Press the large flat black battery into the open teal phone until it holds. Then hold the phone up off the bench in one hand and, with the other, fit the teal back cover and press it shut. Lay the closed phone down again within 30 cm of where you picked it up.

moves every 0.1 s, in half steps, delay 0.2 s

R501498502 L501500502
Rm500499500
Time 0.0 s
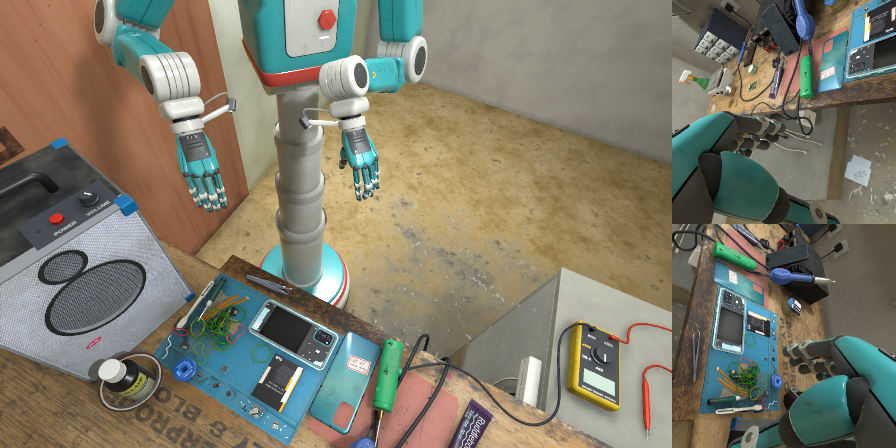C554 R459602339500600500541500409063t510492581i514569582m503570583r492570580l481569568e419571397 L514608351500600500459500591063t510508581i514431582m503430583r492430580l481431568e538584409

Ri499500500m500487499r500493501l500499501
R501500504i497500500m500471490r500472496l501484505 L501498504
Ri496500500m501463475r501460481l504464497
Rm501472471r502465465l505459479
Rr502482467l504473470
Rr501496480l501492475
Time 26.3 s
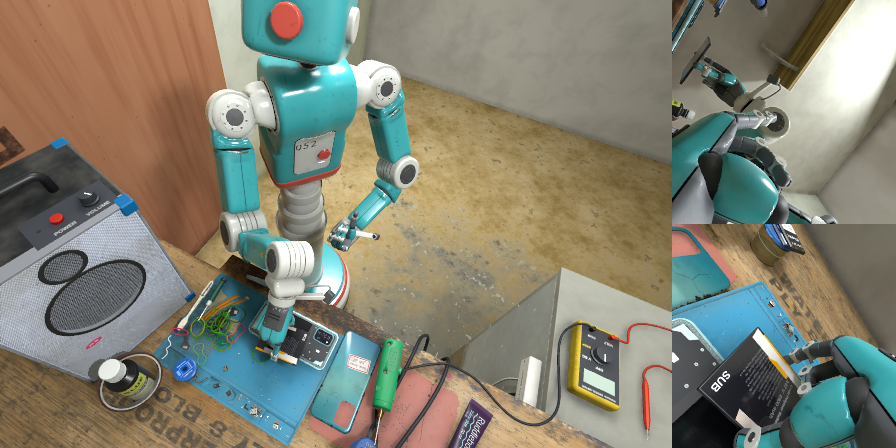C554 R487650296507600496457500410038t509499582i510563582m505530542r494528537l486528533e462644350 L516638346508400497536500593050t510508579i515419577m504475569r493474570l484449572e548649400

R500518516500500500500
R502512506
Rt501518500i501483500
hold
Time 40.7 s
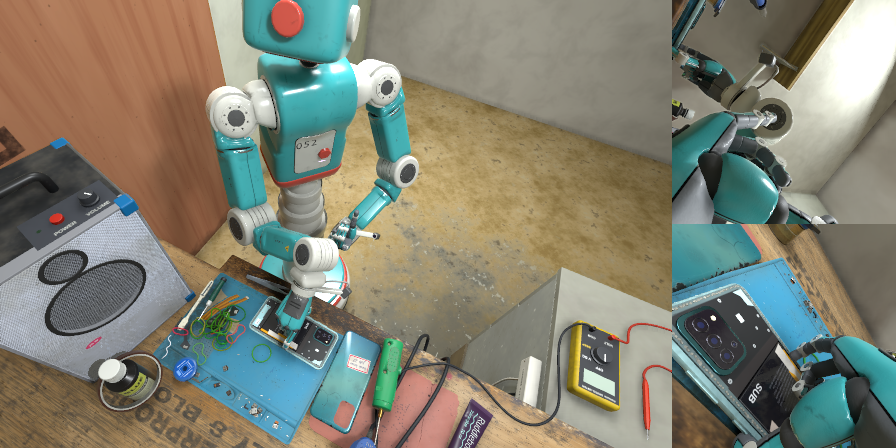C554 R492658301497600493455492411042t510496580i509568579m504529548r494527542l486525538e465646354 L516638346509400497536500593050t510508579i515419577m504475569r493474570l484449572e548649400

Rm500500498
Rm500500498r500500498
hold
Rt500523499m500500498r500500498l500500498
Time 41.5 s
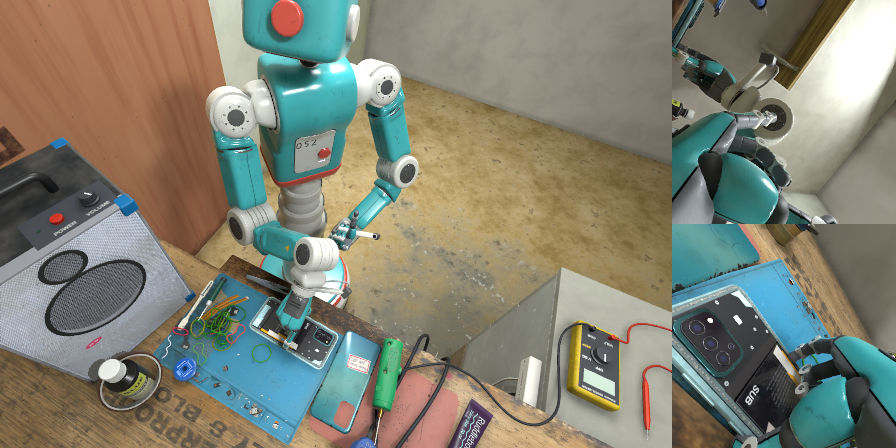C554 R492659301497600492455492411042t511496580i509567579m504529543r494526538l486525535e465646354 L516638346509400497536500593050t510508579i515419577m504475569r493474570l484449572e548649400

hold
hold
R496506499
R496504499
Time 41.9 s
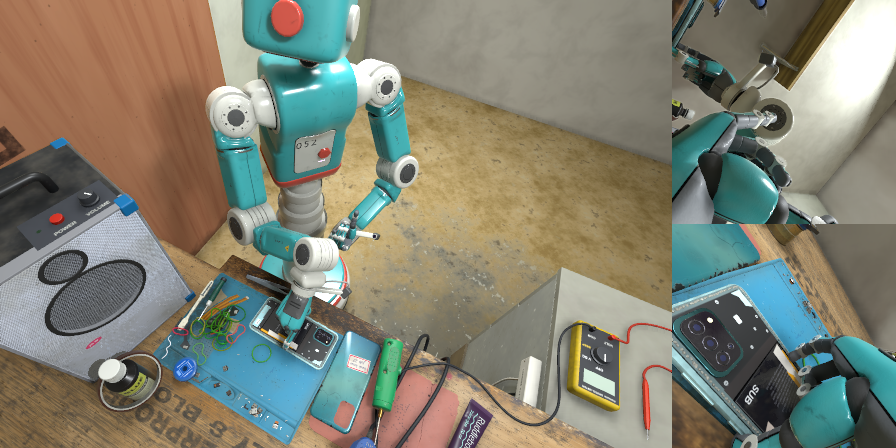C554 R492659301497600493455492411042t511496580i509567578m504529542r493527537l486526534e465646354 L516638346509400497536500593050t510508579i515419577m504475569r493474570l484449572e548649400

R496502499
R496498499
R496494499
R498490501
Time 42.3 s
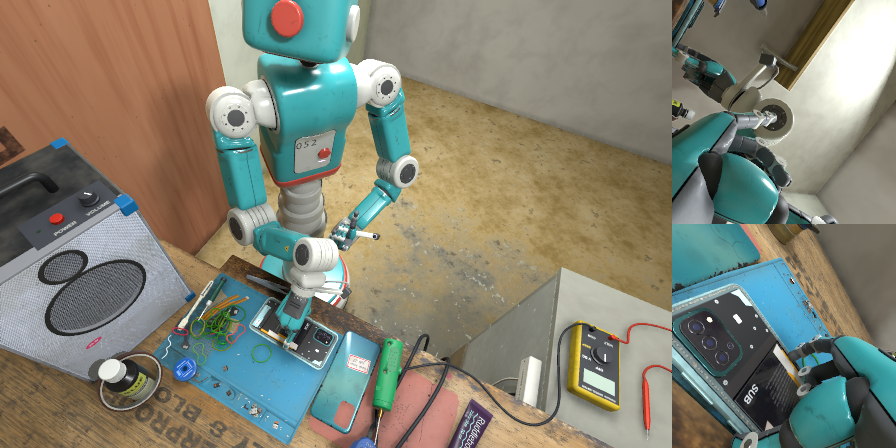C554 R492659301497600493455493411042t511496581i510568579m504529542r493527537l486526534e465646353 L516638346509400497536500593050t510508579i515419577m504475569r493474570l484449572e548649400

R499484502
R499476504t499521498i500476500m500501500r500501499l500501500
R499472504
R499470502
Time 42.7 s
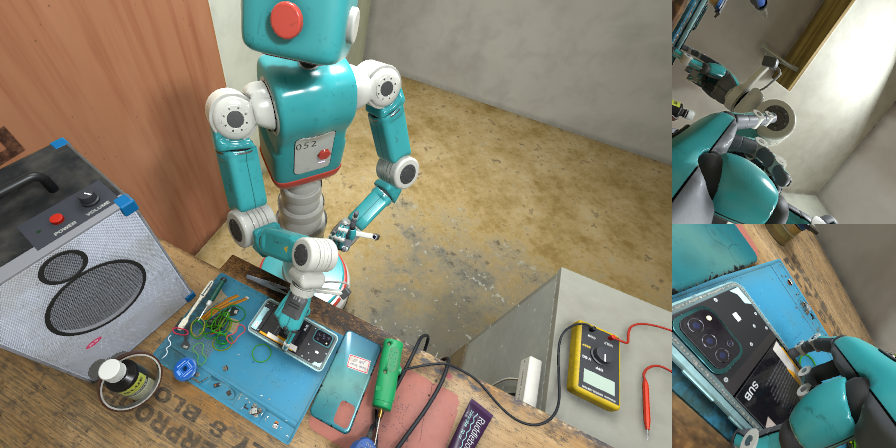C554 R491656301498600494455494411041t511498581i511569578m504529542r493527537l486526534e466646353 L516638346508400497536500593050t510508579i515419577m504475569r493474570l484449572e548649400

R499480502
hold
hold
hold
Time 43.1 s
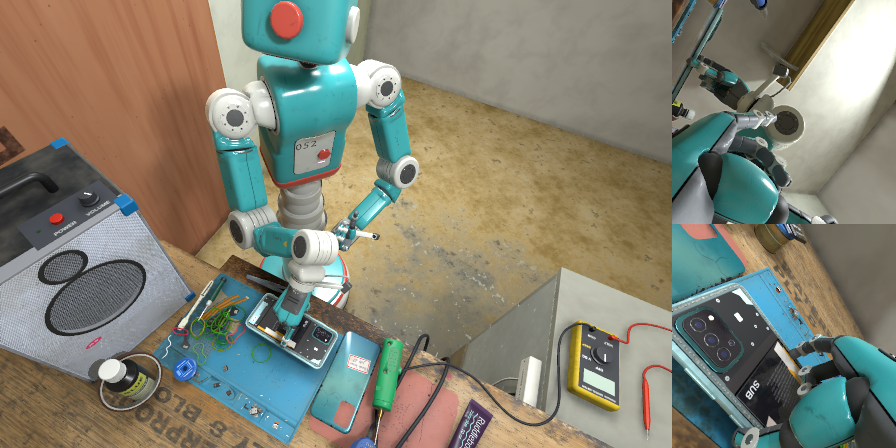C554 R491652301498600494455494411041t511499581i510570578m504530542r493528537l485527534e466645351 L516638346508400497536500593050t510508579i515419577m504475569r493474570l484449572e548649400

R508492498500492500500 L506504500500490500500
R519484495500484500500 L514508498500480500500
R531476492500474500500 L524514498500466500500
R539470492500466500500 L532520496500458500500
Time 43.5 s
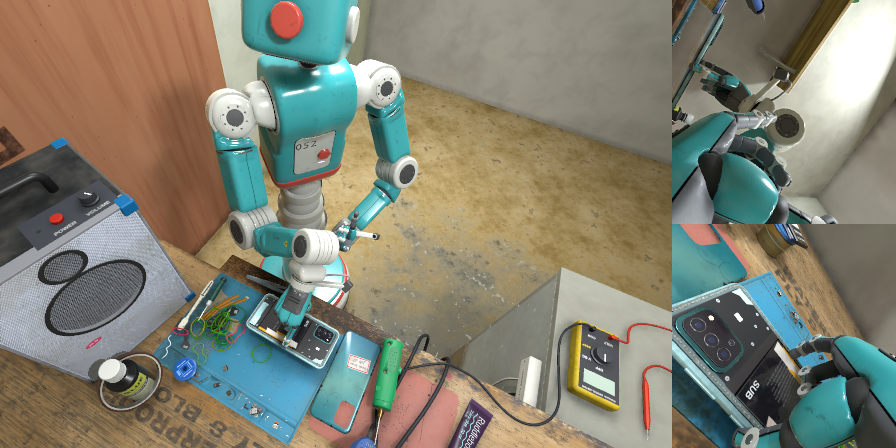C554 R493651300498600494460494409041t511499581i510570578m504530542r493528537l485527534e467644350 L517639346509400497529500596050t510508579i515419577m504475569r493474570l484449572e547649400

R549468497500460500500 L534520495500454500500
R555468506499456498500e516482481 L535518493500452500500
R559470517499454498500t498519498i501476500e515484486 L536516495500452500500
R558474524499454498500e511484487 L534514495500452500500
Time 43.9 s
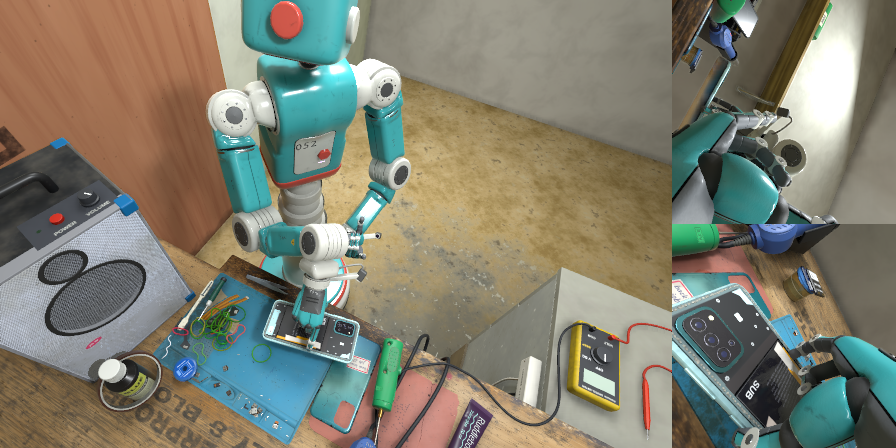C554 R503645299500600494486494401041t511499581i510570578m504530542r493528537l485527534e470640347 L524643344509400500497500600050t510508579i515419577m504475569r493474570l484449572e542651400

R558476530498454499500e506482482 L534510495498452501500
R557480534499454498500e500480477 L534506495498452501500
R554482537500456500500e498478478 L535502493500452500500
R553484542500456500500e499476480 L533502493500454500500
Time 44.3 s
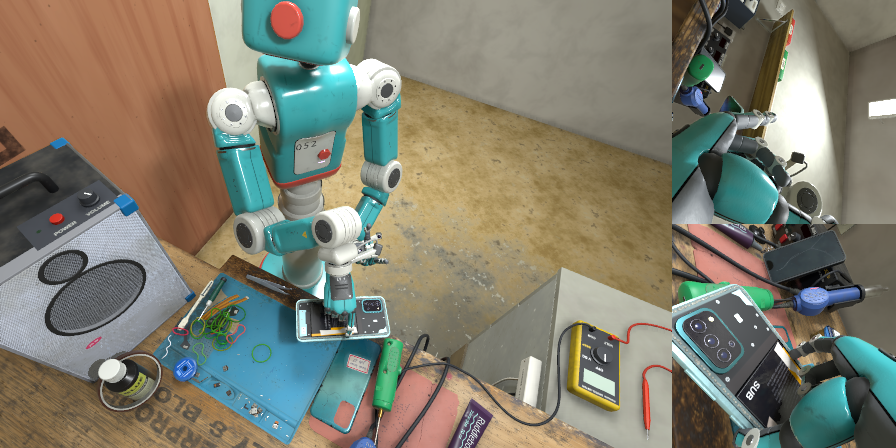C554 R516640305503600494520493402041t510499581i509570578m504530542r493528537l485527534e472637343 L532646343508400504463500593050t510508579i515419577m504475569r493474570l484449572e537651397

R550486547499454498500e499476480 L528500497500462500500
R546488550501454498500e499478480 L522500498500470500500
R542490555501454498500e497480482 L516498500500478500500
R537494561500456500500e498480484 L510498499500484500500
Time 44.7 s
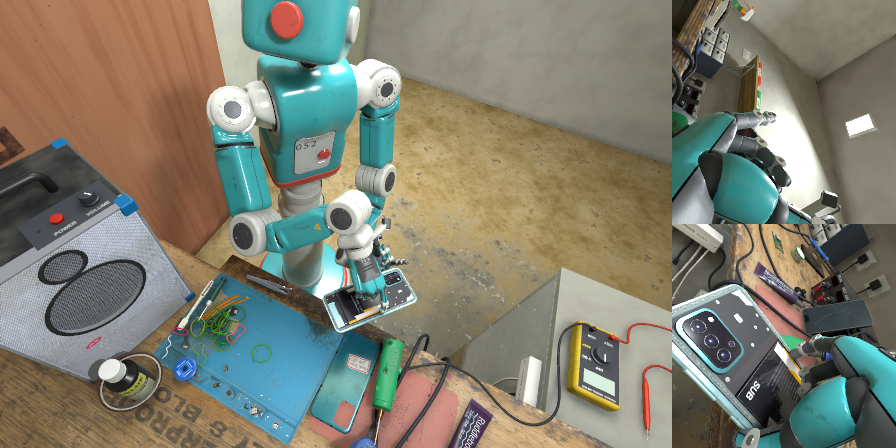C554 R527638314505600495550493414041t510499581i509570578m504530542r493528537l485527534e471633339 L538646341506400505438500579050t510508579i515419577m504475569r493474570l484449572e534650393

R533498576500468500500e503480487 L504498501
R527502586500482500500e512480491
R521504579e517482493
R515504564e518486497
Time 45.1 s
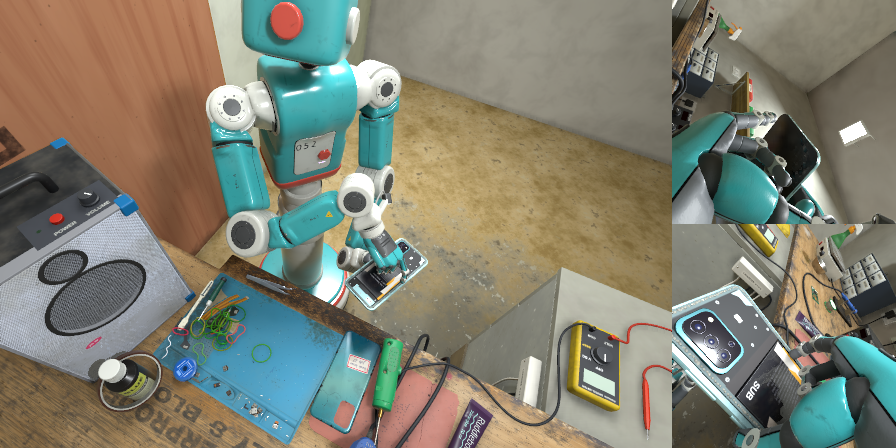C554 R534638329506600497569493428041t510499581i509570578m504530542r493528537l485527534e472629337 L539646341506400506433500574050t510508579i515419577m504475569r493474570l484449572e533650391

R510502547e516490500
R506500531e513494501
R504498515t500519498i501477500e506496498
hold
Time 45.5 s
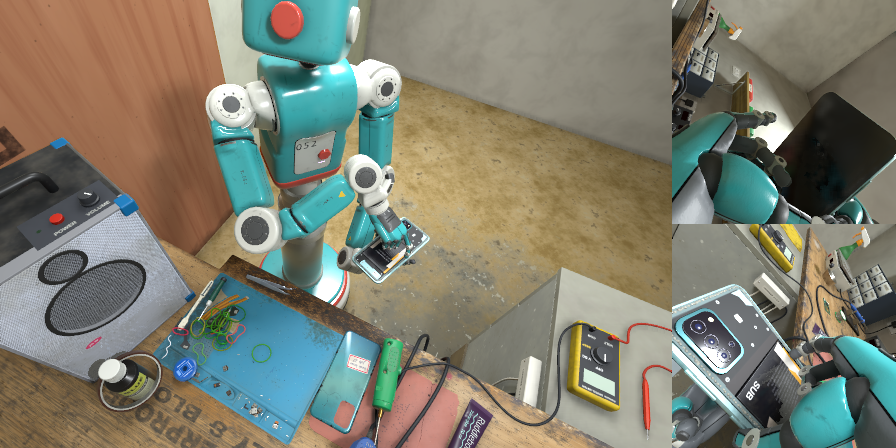C554 R536639339506600497570493429041t510499581i509570578m504530542r493528537l485527534e476626336 L539646341506400506433500574050t510508579i515419577m504475569r493474570l484449572e533650391

hold
hold
hold
hold
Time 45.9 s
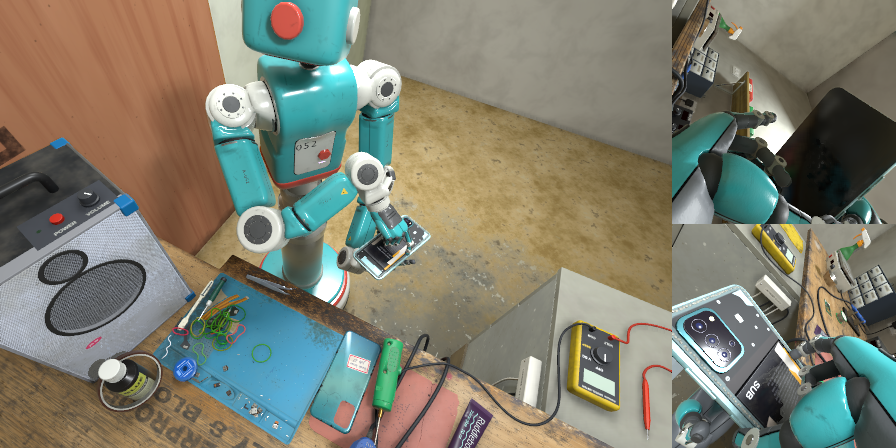C554 R537638339506600497570493429041t511499581i509570578m504530542r493528537l485527534e476626336 L539646341506400506433500574050t510508579i515419577m504475569r493474570l484449572e533650391

L499496502
hold
R499498502
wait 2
R499498502501498498500 L501488502
R497500503503498495500e490496494 L501478502499500502500
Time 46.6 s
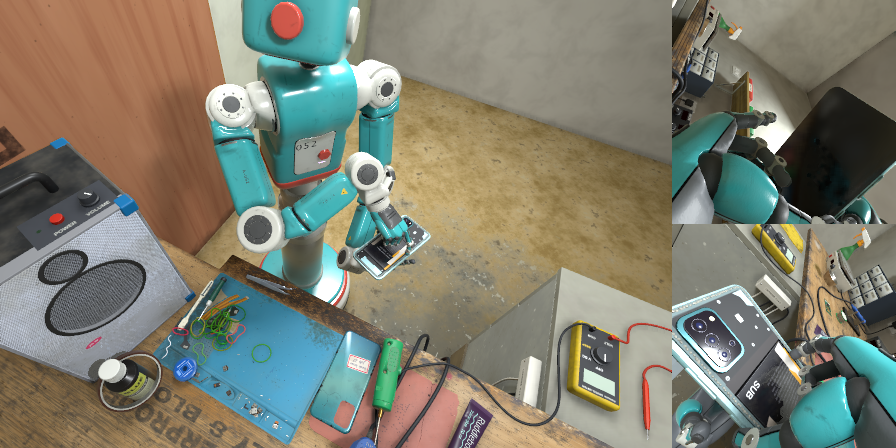C554 R537638339506600497570493429041t511499581i509570578m504530542r493528537l485527534e476626336 L539646341506400506433500574050t510508579i515419577m504475569r493474570l484449572e533650391

Rt498520498i502477500 L501476502
L499478502500500500500
L499480504
L499484502
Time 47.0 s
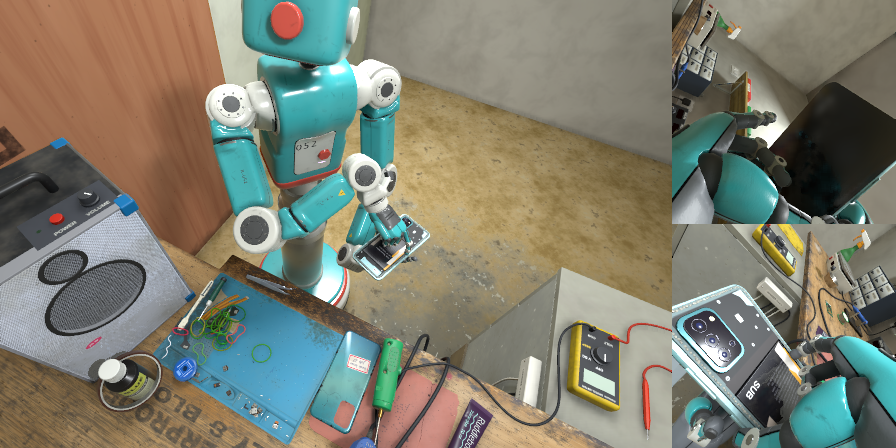C554 R536639340509600498570493429041t510499581i509570578m504530542r493528537l485527534e475626336 L539642341507400506433500574050t510508579i515419577m504475569r493474570l484449572e536651394

L500488500
L502492499l500500501
Rt501519498i502474500
Ll500501501
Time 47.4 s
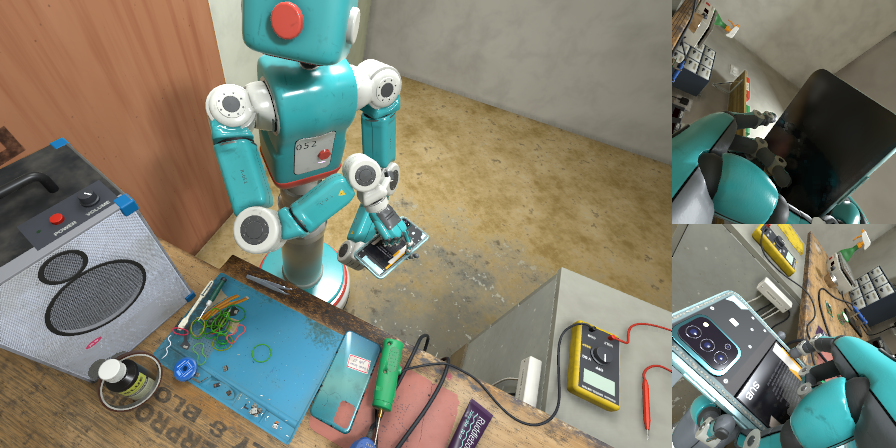C554 R536639340509600498570493429041t509500581i510571578m504530542r493528537l485527534e475626336 L540640341507400506433500574051t510508579i515419577m504476569r493474570l484449572e537651395

Ri501476500 Ll499499500
Lm500499501l498497500
Lm500498501l498495500
Li499505503m500498502l498494499
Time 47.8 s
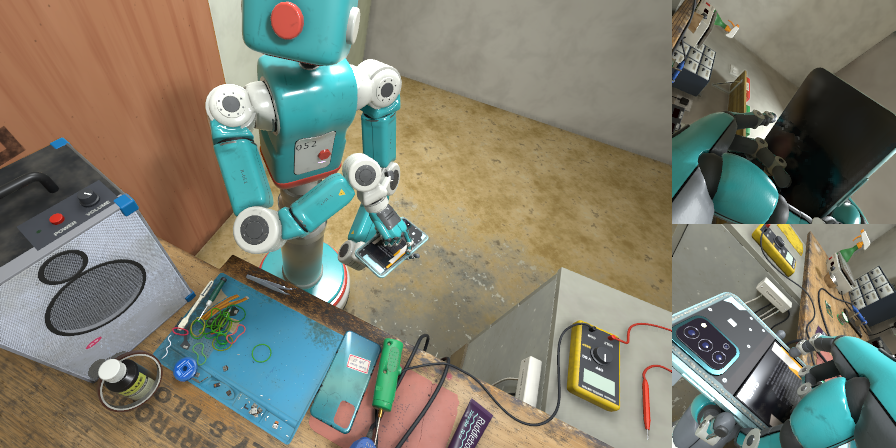C554 R536638340509600498570493429041t510500581i510571578m504530542r493528537l485527534e475626336 L540640341507400506433500574051t510508579i515419577m504476569r493474570l484449573e537651395

Li500506503l499494499
Li500507503l500494498
Li500507503l501497499
Li500507503l502500500
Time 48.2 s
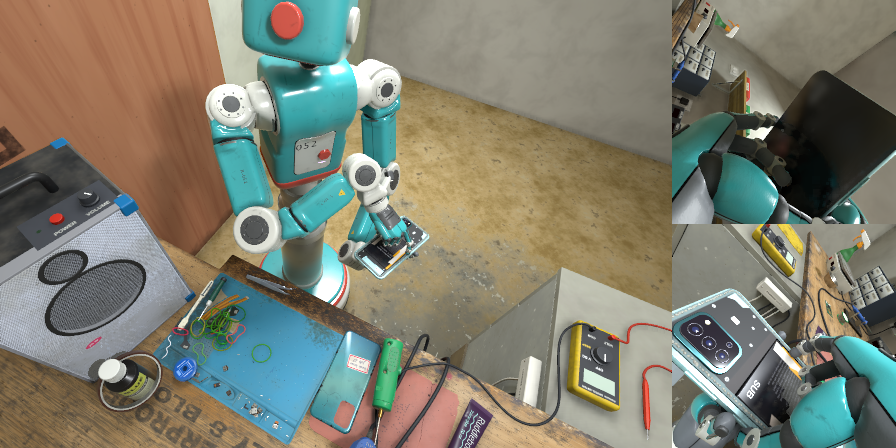C554 R536639340509600498570493429040t510500581i510571578m504530542r493528537l485527534e475626336 L540640341507400506433500574049t510508579i515424579m504475570r493474570l482442572e537651395

Li499507503m500500501l502502501
Rt502518498 Ll501502501
L499496502m500501499l500502501
hold
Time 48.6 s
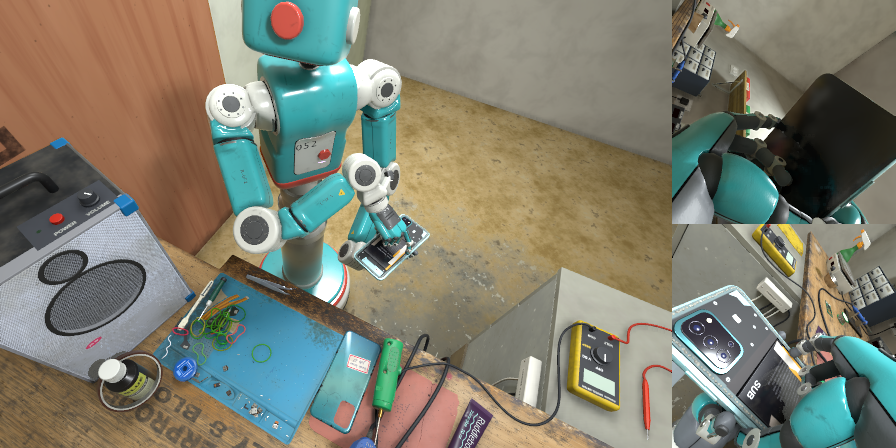C554 R536639340509600498570493429040t510500581i510571578m504530542r493528537l485527534e475626336 L540640341507400506433500574049t510509579i515426580m504475570r493474570l484442572e537651395

Ri500475500
Ll497495498
hold
Ll496495498
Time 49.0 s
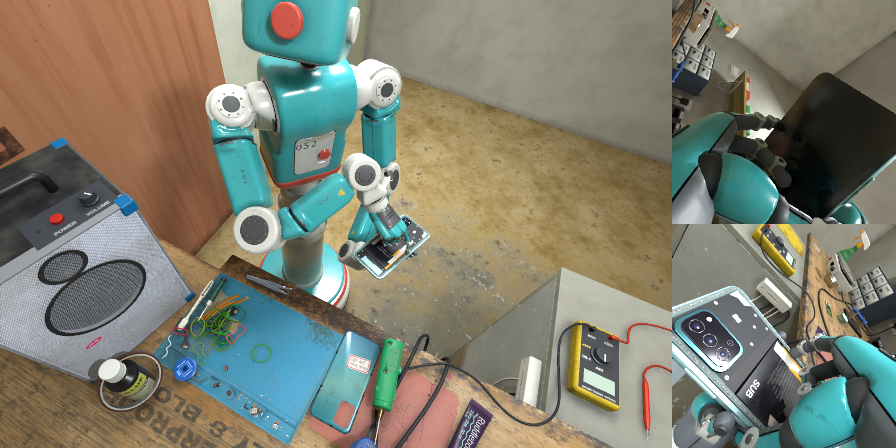C554 R536638340509600498570492429041t512500581i509571578m504530542r493528537l485527534e475626336 L540640341507400506433500574049t510509579i514425580m504476569r493474570l483442572e537651395

Rt499510500i500492501 Ll498499500
Rt499489499i501506497 Ll500502501
Rt498489498i504510496 Lm500499500
Rt497490498i506507498
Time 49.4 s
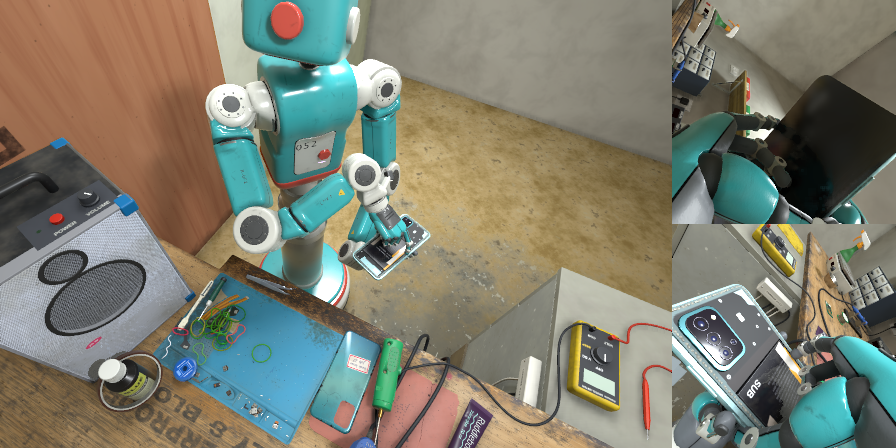C554 R536639340509600498570493429042t511498581i509571577m504530542r493528537l485527534e475626336 L540640341507400506433500574048t510509579i514426580m504476569r493475570l481439571e537651395

Rt498489495i506501501
Rt499494498i503496503
Rt500497499
Ri499496503
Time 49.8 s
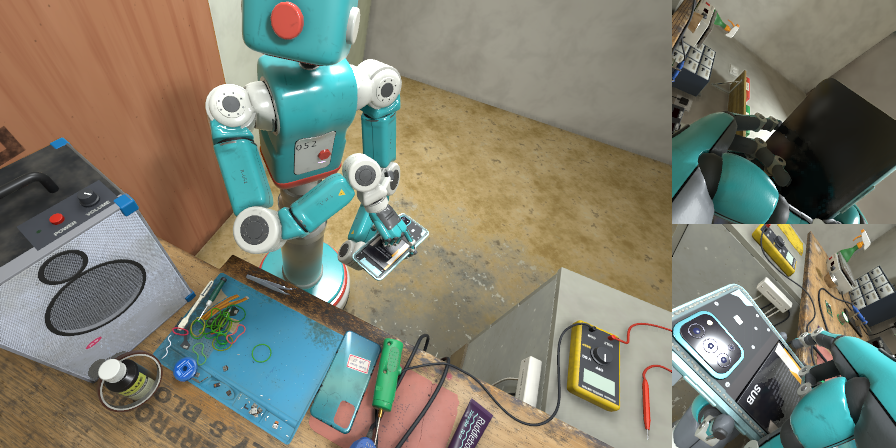C554 R536639340509600498570493429059t508484578i515576576m504530542r493528537l485527534e475626336 L540640341507400506433500574049t510510579i514427581m504475569r493475570l481440571e537651395

Ri499496503
hold
Ri499496503
Lm500501501l502502501
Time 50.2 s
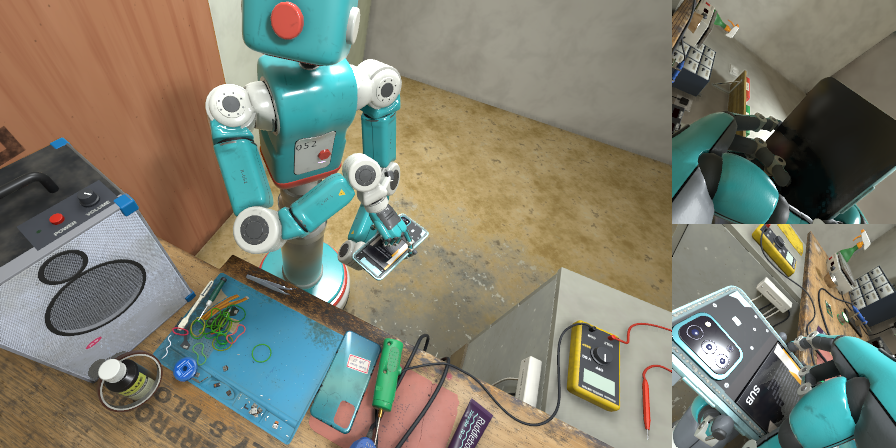C554 R536638340509600498570493429057t509485578i515574579m504530542r493528537l485527534e475626336 L540640341507400506433500574049t510510579i514427581m504475569r493475570l481440571e537651395

Ri499496502 Ll503502500
Ri499498501
R499498502i499501500 Ll503499499
R499494502i499503499e498490494 Ll501496499
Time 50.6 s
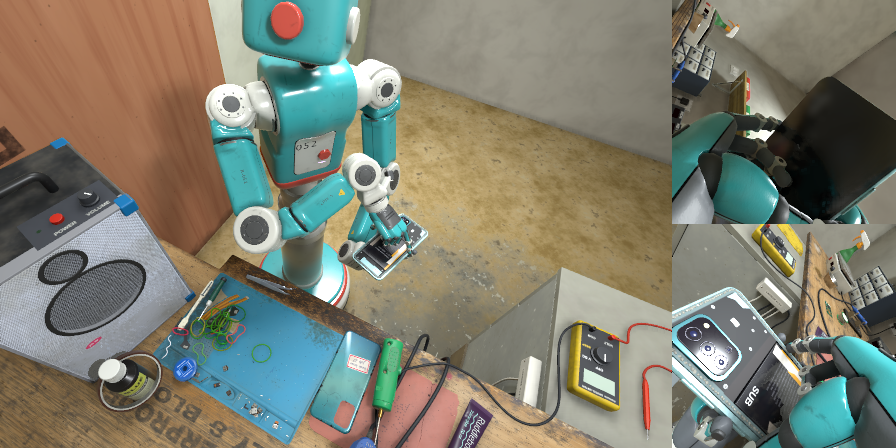C554 R536638340509600498570492429057t509485578i514573580m504530542r493528537l485527534e475626336 L540640341507400506433500574049t510510579i514428581m504476570r493475570l483442572e537651395

R498488501i500506497e499482490 Ll500497499
R498478501i500507496e503476489
R497468497500498500500i501503498e500470485 Ll497498500
R490462486501496502500i501500500e493466483 Ll497498500
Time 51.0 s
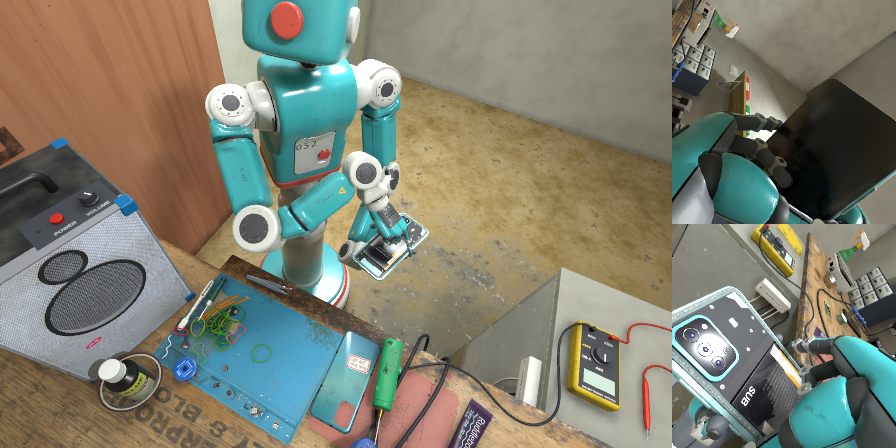C554 R536636339508600498570493429060t509485578i514579578m504530542r493528537l485527534e475622334 L540640341507400506433500574048t510510579i514428581m504476570r493475570l484440571e537651395

R478466463501494504500e472472481 L499496502500504500500l496498500
R462476434499488504500i501500500 L499496502500510500500l496498499
R454490415497484505500 L499496502500518500500l497498499
R454504407497484505500 L499496502500528500500l499498499
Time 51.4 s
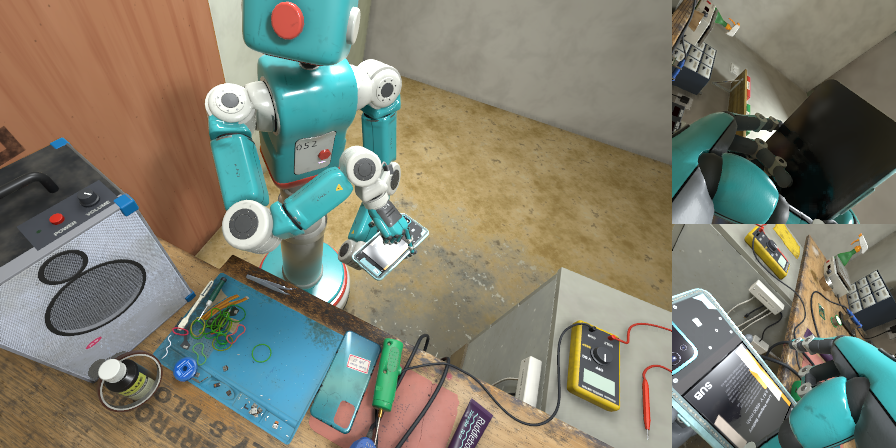C554 R532630332506600499574494433059t509485578i515578578m504530542r493528537l485527534e469617330 L540639341507400506435500576048t510510579i514428581m504476570r493475570l480438571e538651395

R460516403498484507500 L499496502500540500500
R466528404498484507500 L501496504499548498500m500499499l503502501
R472534404497484505500 L501494504499552498500
R475538405495484505500 L501494504500554500500r500499501
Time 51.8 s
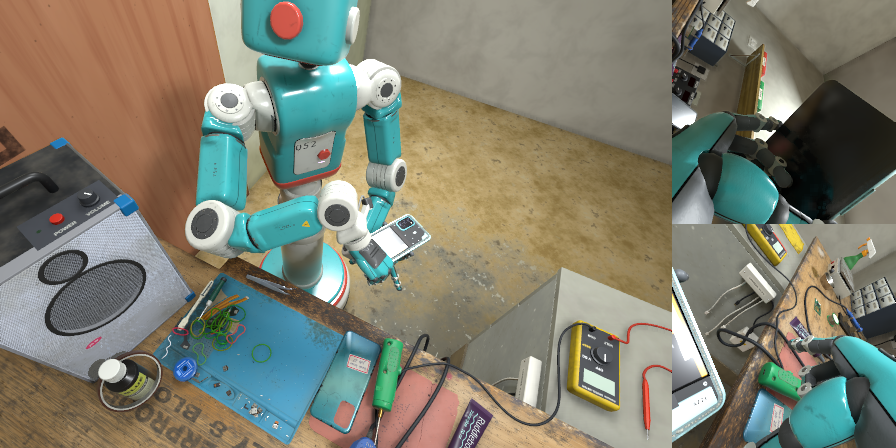C554 R524633311502600498581497442059t509485578i515577579m504530542r493528537l485527534e458616329 L540639341508400504458500591048t510510579i514428581m504476570r493475570l480437570e543650399

R473538406496484507500 L499494504500554500500l501501500
R473538408496484507500 L499494504500554500500l501501500
R476538417495486505500 L501494504499554498500r500499502l501500500
R481538437497488503500 L501494504500554500500
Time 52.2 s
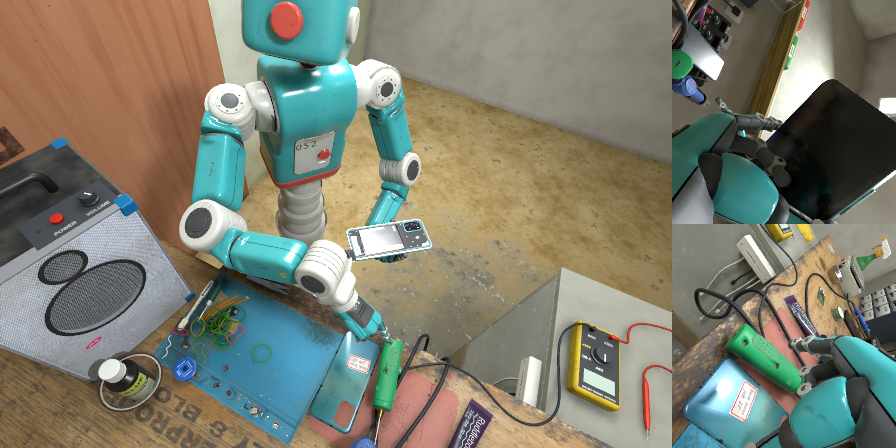C554 R518641291498600496588500452059t509485578i515577579m504530542r493528537l485527534e459615328 L540638341508400500496500600049t510510579i514428581m504475569r493475570l482440571e552647401

R487536460497492503500 L499494504500554500500
R493530483 L499494504499554498500r500500499l499499500
R496520499 L501494504499554498500
R497510505 L501494504502554499500
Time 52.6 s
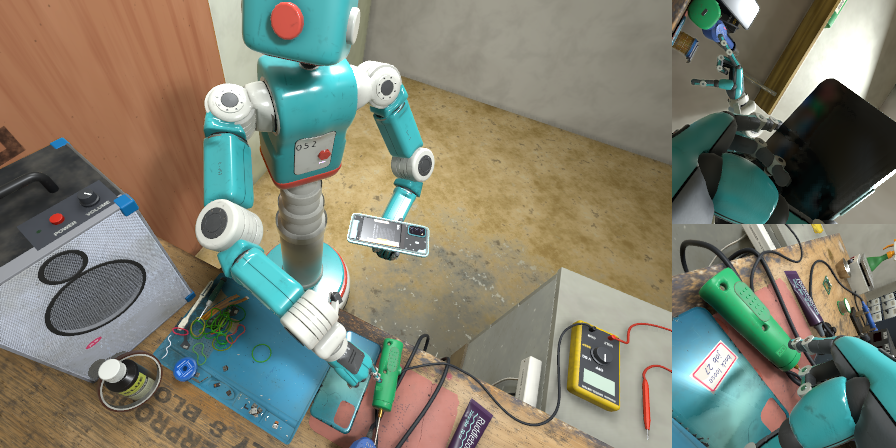C554 R516649280497600494590500457059t509485578i515577579m504530542r493528537l485527534e465615329 L540638342507400497535500594049t510510579i514428581m504475569r493475571l482439571e558643401

L499494504502554499500
L499494504500554500500r500499500l500499500
L499494504500550500500r500499501
L499494502499542498500
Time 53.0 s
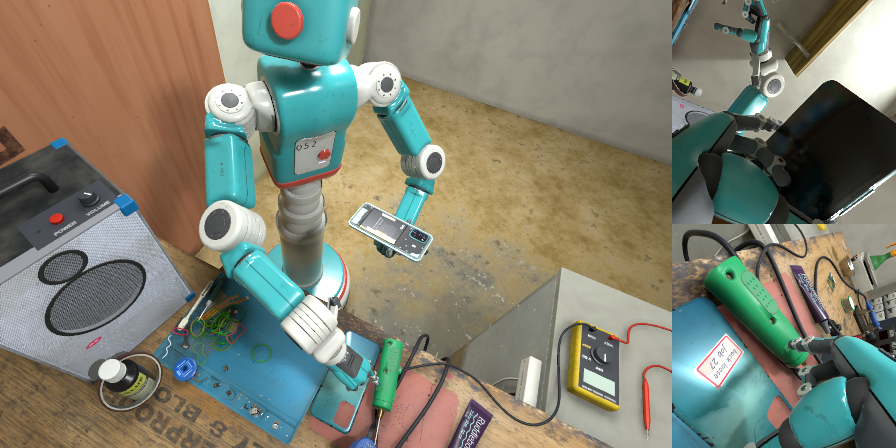C554 R516650280497600494590501457059t509485578i515577579m504530542r493528537l485527534e465616329 L540637342505400494568499573049t510510579i514428581m504475569r493475569l482438571e562639398

L499496502499530498500
L499496502500520500500
L499496502500512500500
hold
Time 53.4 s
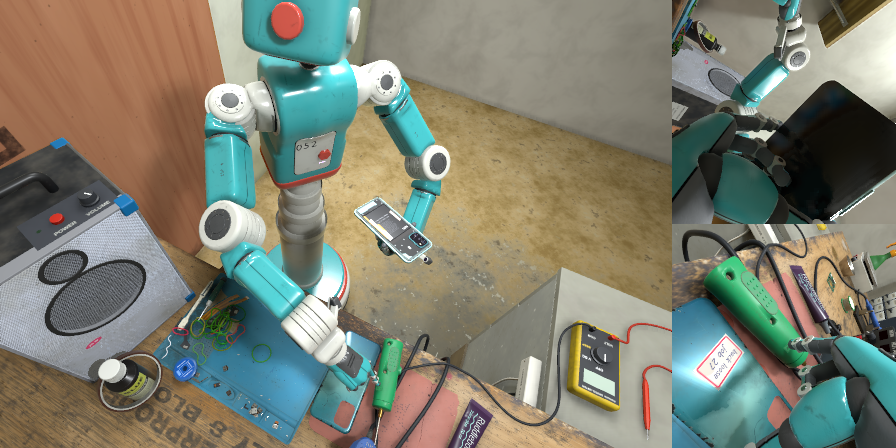C554 R516650280497600494590501457059t509485578i515577579m504530542r493528537l485527534e465616329 L540637342503400493583498555049t510510579i514428581m504475569r493474570l482438571e563638395

Lr500500501l500501500
hold
Ll499501500
Lr500500501l499498499
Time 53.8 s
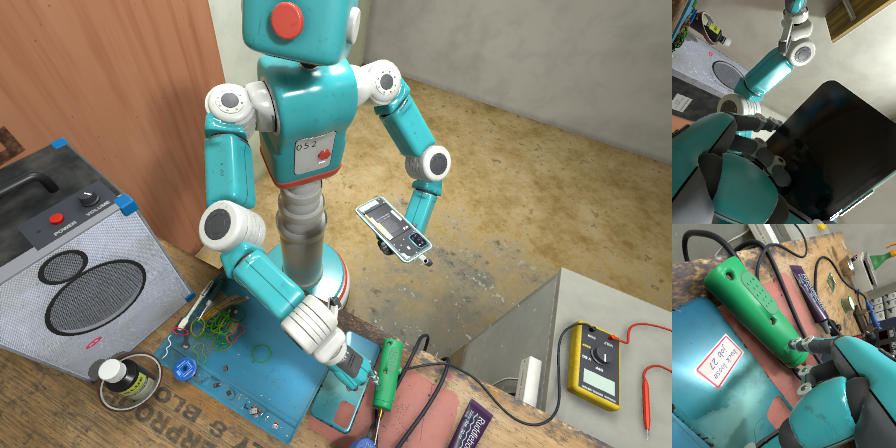C554 R516650280497600494590501457059t509485578i515577579m504530542r493528537l485527534e465616329 L540636342502400493585498553049t510510579i514428581m504475569r493475570l482439571e563637395

hold
R498496507 Lr500499501
hold
Lr500499499l501498499
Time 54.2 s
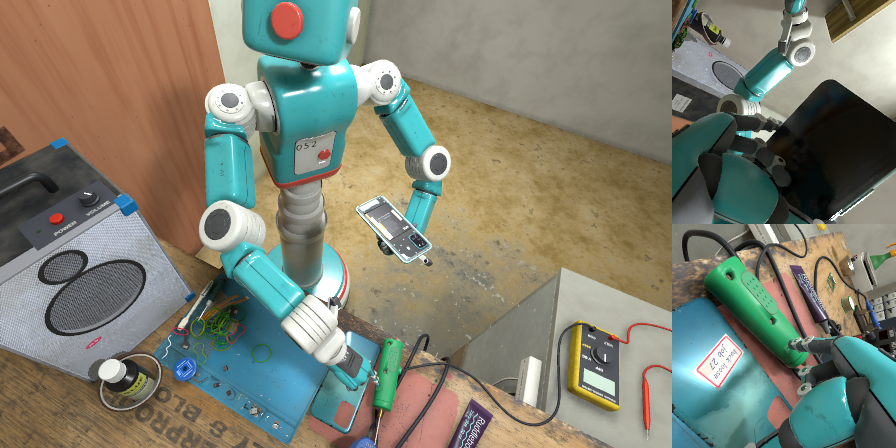C554 R516650281497600494590501457059t509485578i515577579m504530542r493528537l485527534e465616329 L540636342502400493585498553049t510510579i514428581m504475569r494475570l481439571e563637395

Ll502497499
Lr499498500
R497498505 Lr499499501l502497499
R497500505 Ll502499499
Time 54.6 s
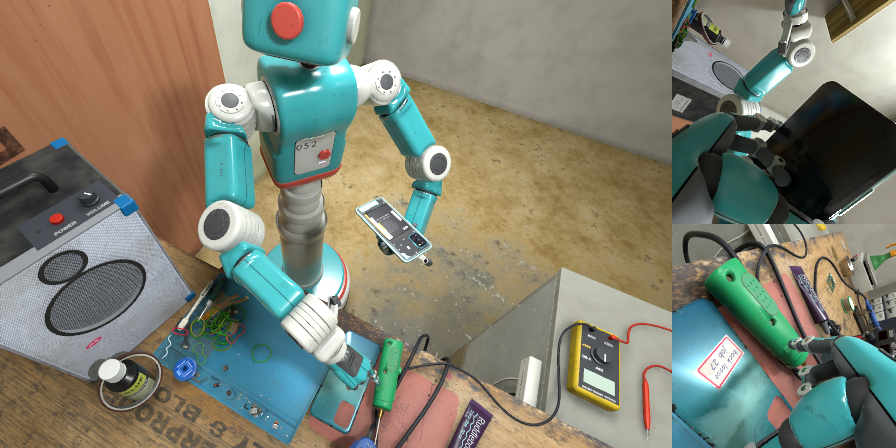C554 R516650281497600494590501457059t509485578i515577579m504530542r493528537l485527534e464616329 L540636342502400493585498553049t510510579i514428581m504475569r494475569l481437571e563638395

R495506505 Ll501501500
R495514503
R495522503
R495528503
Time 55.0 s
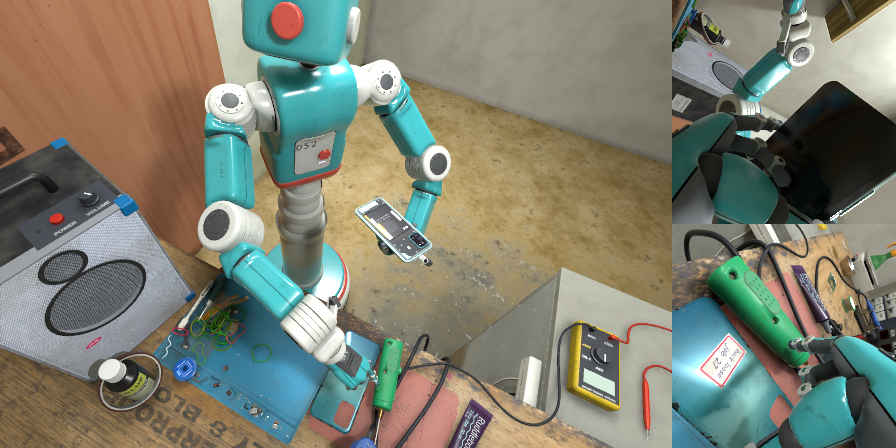C554 R515651281497600494590501457059t509485578i515577579m504530542r493528537l485527534e464616329 L540636342502400493585498553048t510510579i514428581m504475569r493475569l483439571e563637395

R497524505
R499520504i500503498 L501498502
R499516504i500501499
R497514505
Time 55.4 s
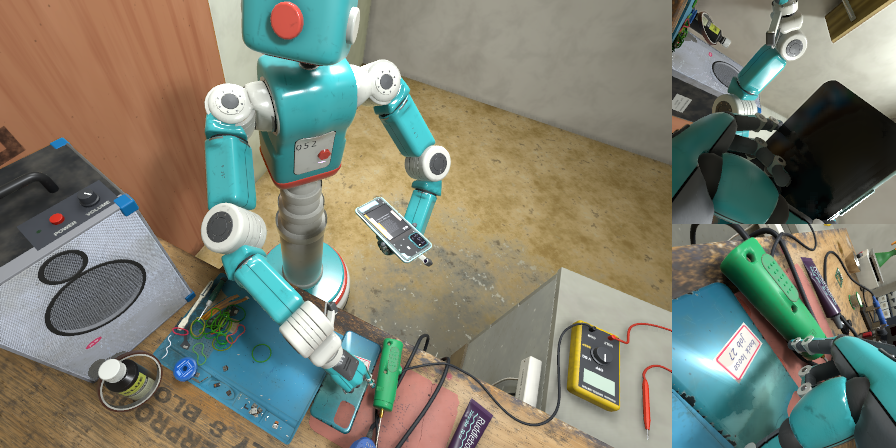C554 R515657281497600494590501457059t509485578i515577579m504530542r493528537l485527534e465618330 L540637342502400493585498553048t510510579i514428581m504475569r493475569l483439571e563638395

R497510505
R497506505
R497504505
Rt499501501i500504498
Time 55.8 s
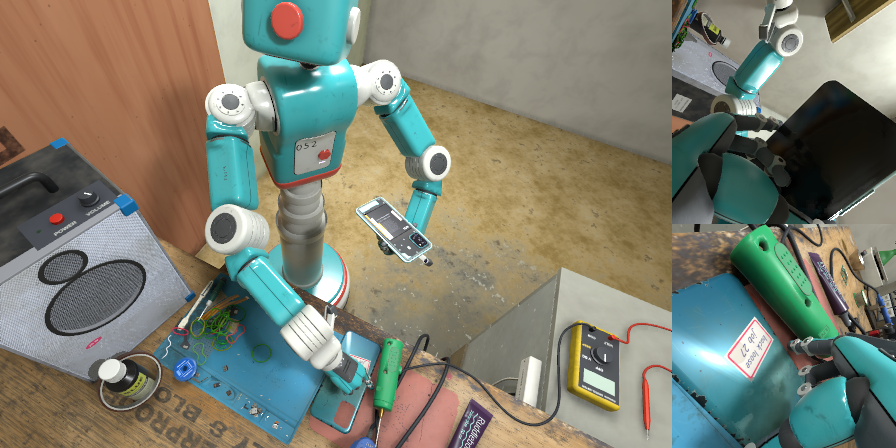C554 R515659280497600494590501457058t509484578i515576579m504530542r493528537l485527534e466619330 L540637342502400493585498553048t510510579i514428581m504475569r493475569l483438571e563637395

R498502507t499503501
Rt500503501i500504497
Ri500504497
Ri501504497
